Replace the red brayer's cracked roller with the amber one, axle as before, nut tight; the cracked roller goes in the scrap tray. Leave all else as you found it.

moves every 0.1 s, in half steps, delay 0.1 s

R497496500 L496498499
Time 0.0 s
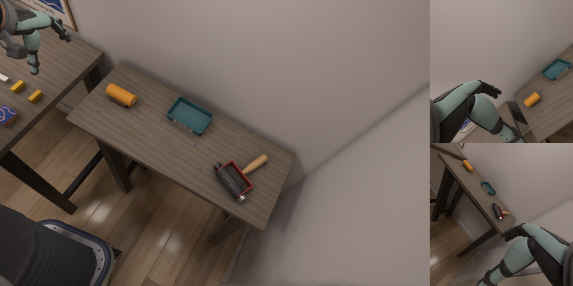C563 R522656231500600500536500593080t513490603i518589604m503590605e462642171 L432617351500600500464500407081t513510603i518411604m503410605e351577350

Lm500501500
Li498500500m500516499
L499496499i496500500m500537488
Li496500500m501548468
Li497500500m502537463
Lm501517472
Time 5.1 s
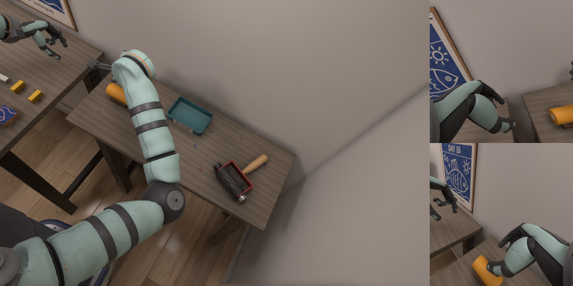C563 R452662380453588508519501598020t513516604i512562605m506537563e492645284 L412663395549587491481500402021t513484605i512438605m505463563e313623359

R481500535503500503500
R490498518
R494496506501500501500
hold
R500498497
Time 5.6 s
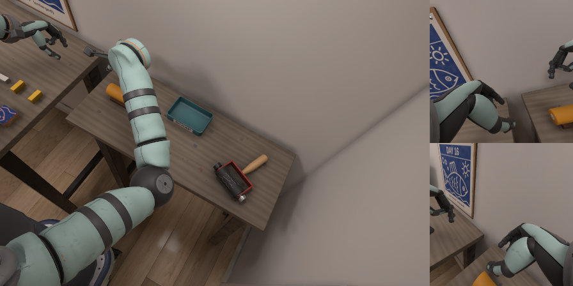C563 R448662388451587509519500598020t513516604i512562605m506537563e486644292 L412663395549587491481500402021t513484605i512438605m505463563e313623359

hold
hold
R500496497
R500494497 L499494496
R500494497
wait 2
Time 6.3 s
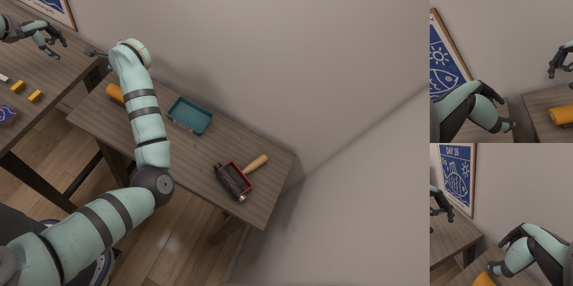C563 R449662388451587509519500598020t513516604i512562605m506537563e486644292 L412662394549587491481500402021t513484605i512438605m505463563e313622359

B500500499
B501499493
B502496482
B504494471
B506492460
B507490449
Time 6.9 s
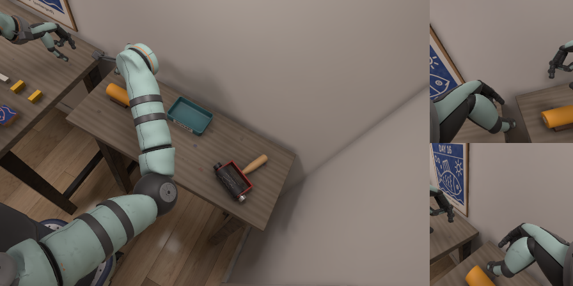C563 R457662384452587512524500597020t513516604i512562605m506537563e489644286 L421662393549586488476500403021t513484605i512438605m505463563e320622363

B508488441
B508486434
B509485429
B510484425
B510484423
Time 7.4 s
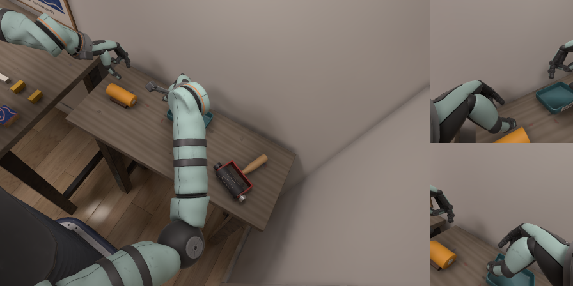C563 R494662363456587522546500589020t513516604i512562605m506537563e503644260 L461662380545587477454500411021t513484605i512438605m505463563e356622374

R500496497 B509484424
B509484426
B509485430
B508487436
B507489444
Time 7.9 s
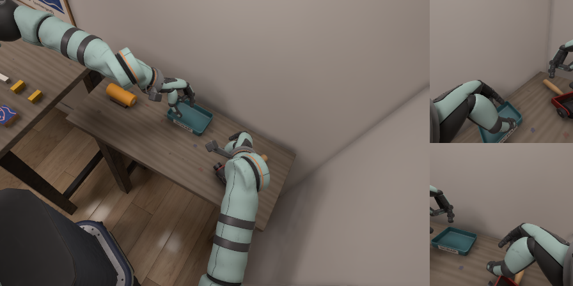C563 R532662325464587534569500572020t513516604i512562605m506537563e511644224 L505662351536587466431500428021t513484605i512438605m505463563e402622375

B506491453
B505492463
B504494474
B502497486
hold
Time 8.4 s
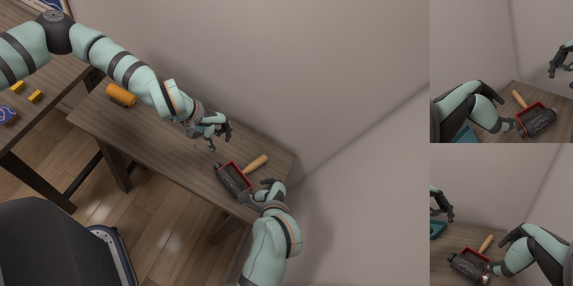C563 R549662299470587540580500560020t513516604i512562605m506537563e511644203 L526662329530587460420500440021t513484605i512438605m505463563e429622370

R494496503
hold
hold
hold
hold
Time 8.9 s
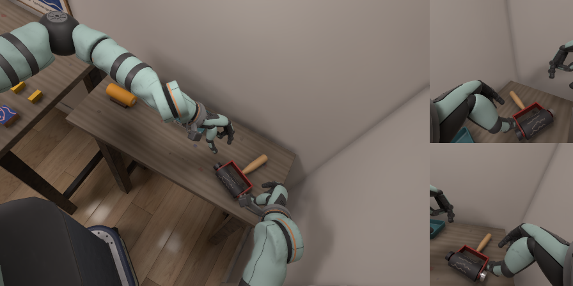C563 R549662298470587540580500559020t513516604i512562605m506537563e511644202 L527662328530587460419500441021t513484605i512438605m505463563e430622370

hold
hold
R497504500 L497504500
R497516500 L497516500
R499530501 L499530501
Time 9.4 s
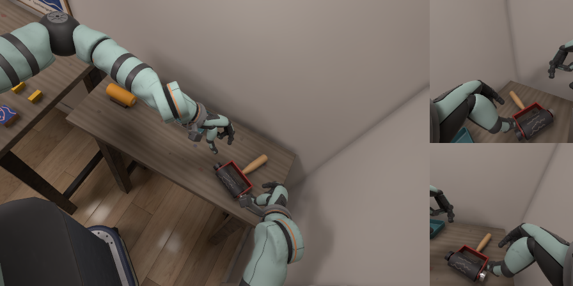C563 R549663298470587540580500559020t513516604i512562605m506537563e511645202 L527663328530587460419500441021t513484605i512438605m505463563e430623369

R500542503 L500540503500498500500
R499548504 L499546504
R499546504 L497546503
R497532503501498499500 L497534500
R499520501 L497520500
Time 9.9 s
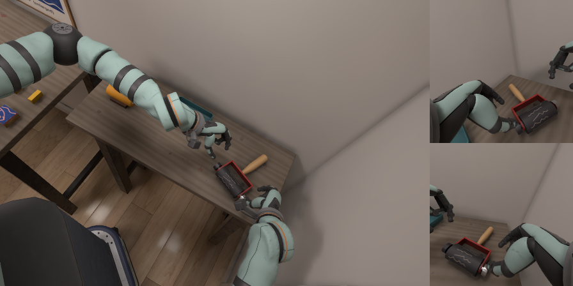C563 R549674299470587540580500560020t513516604i512562605m506537563e508650203 L527674329530587460420500440021t513484605i512438605m505463563e429630368

R497508500 L499508499
hold
hold
R499496499 L497496500
R499494499 L497494500
hold
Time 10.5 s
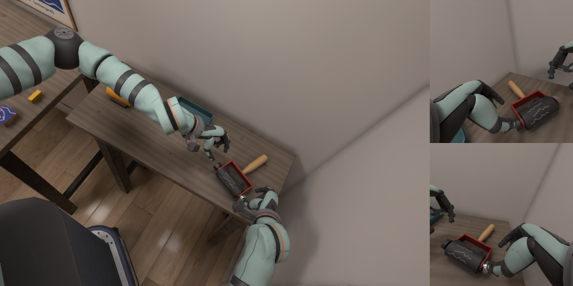C563 R549678300470587540580500560020t513516604i512562605m506537563e507652204 L527678329530587460420500440021t513484605i512438605m505463563e429632368

R499494499e508510503 L499494499e507504504
Re516520502 Le510512510
Re520526500 Le510518513
R500494500e517522500 L500494500e508516511
R499496499e516518502 L499496499e508516509
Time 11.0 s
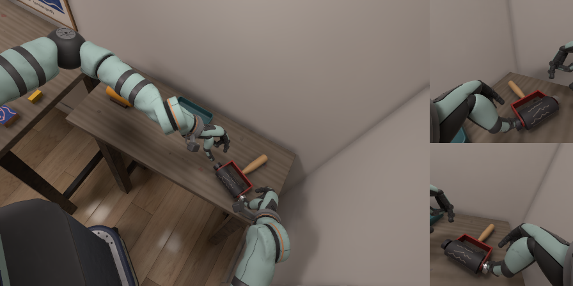C563 R549677300470587540580500560020t513516604i512562605m506537563e510655203 L527677329530587460420500440021t513484605i512438605m505463563e430634370

R496496499500500500500e511512503 L496496499e506512506
Re506506503
hold
hold
hold
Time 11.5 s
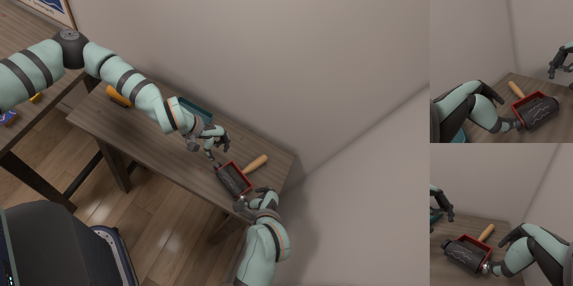C563 R549677299470587540580500560020t513516604i512562605m506537563e512658203 L527677329530587460420500440021t513484605i512438605m505463563e431636372

R499498499
hold
R499504499 L499504499
R496512499 L497514497500498500500
R496524499 L497526497
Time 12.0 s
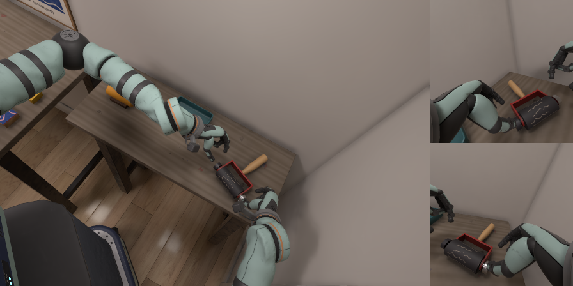C563 R549678299470587540580500560020t513516604i512562605m506537563e512658203 L527678329530587460420500440021t513484605i512438605m505463563e431636372

R497534497 L499534496
R497538500500498500500 L499536493
R494534503 L500534492500498500500
R491528506 L502530490
R490522507 L504522490
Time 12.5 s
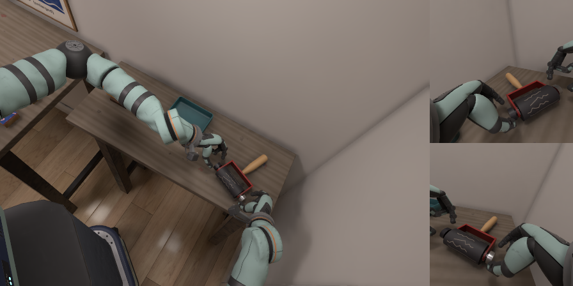C563 R548688300469587540579500561020t513516604i512562605m506537563e510663203 L527688328530587460421500439021t513484605i512438605m505463563e431643370

R491516506 L504514490
R493510504t500502500i500497500 L504510493t500495500i500503500
R496504501t500505500i500494500 L501504496t500492500i500505500
R497500500499500501500 L499500499499500501500i500506500
Rt500504500i501494500 L499496499500500500500t500499500i500506500
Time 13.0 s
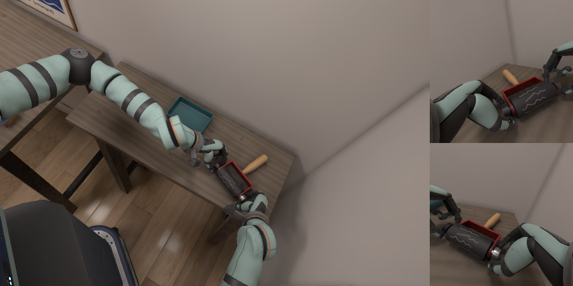C563 R547692301469587540579500561016t513519604i512559605m506537563e508665204 L528692326530587460421499439015t513480605i513441605m505463563e433646367

R499496499501500499500t500504500i501494500 L499496499i500506500
Rt500504500i501494500 Lt500495499i500504499
Rt500502500i500497499 Lt501487497i501508498m500500498
Rt500508498i501492497m500500498 Lt501484496i502510497m500500497
Rt501514496i502486495m500500497 Li502511497
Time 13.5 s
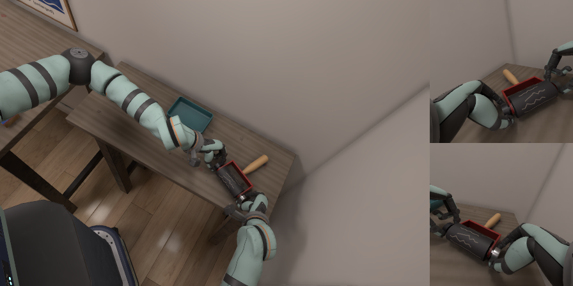C563 R547692301469587540579500561012t513521605i513555606m506537563e508665204 L529692326530587460421500439011t512477605i512444606m505463562e433646367

Rt501516495i502484494 Lt501486496i502513496m500500497
Rt501516495i502484494m500500497 Lm500500497
R497496500 L496496499
R494496503500498500500i503484495m500500497 L492496500500498500500t502486496m500500497
R489496506500496500500 L484496501500496500500i502513496
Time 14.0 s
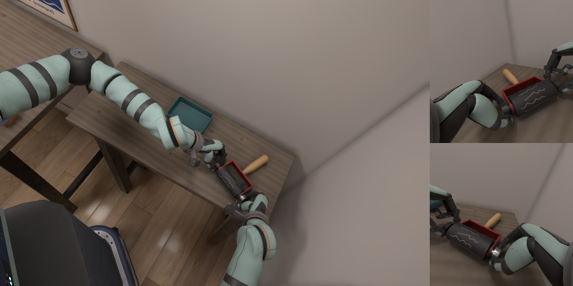C563 R547692301469586540579500561010t513523604i513553605m506537558e508665204 L528692326530587460421500439010t513476604i513444605m505463557e433646367

R479496510500492500500 L472496505501492499500m500500498
R470496515500490500500m500500497 L460496508501488499500m500500498
R464496521500486500500 L452496508500486500500e473500515
R460496522500484500500 L448496509499486501500m500500498
R459496523500484500500m500500498 L446496511500484500500t501484495i502515495m500499498
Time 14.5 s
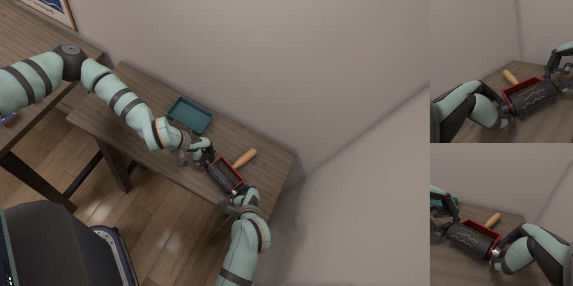C563 R540692306465587536573500568010t513523604i514554605m506537555e508665206 L519692328535587464428500431010t513476604i513445605m505463554e427647370

R459496523500484500500 L448496509500484500500t501483495i502516495
R463496522501484499500 L452498508500486500500
R467496521501486499500 L456498506500486500500t502483495
R474496514500490500500 L467498504500490500500
R483498508500494500500 L479498501499494501500
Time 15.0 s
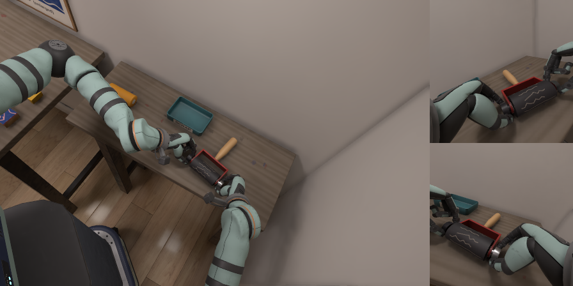C563 R530692312461587531563500578010t513523604i514554605m506537553e507665211 L506692331540586469438500421010t512476604i512445605m505462553e418648374

R491496503 L489496500
R496496499
hold
hold
R497496494519498485500 L500496500483500514500
R494496491537498472500t501512497i501487496m500501500 L503496503464500529500t502487496i502512496e511462509
